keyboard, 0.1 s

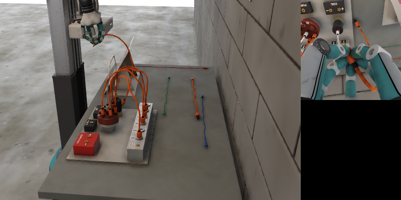R -269 440 1634, 17 98 6, 89 -18 42, 17, tips 0 -17 144, 12 -2 146, 10 12 145, -9 13 145, -12 -2 146. Base. Camera 832, 0 42 91, 100 0 0

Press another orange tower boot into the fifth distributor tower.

> a10 f17 s10 i1 e2 l3 x15
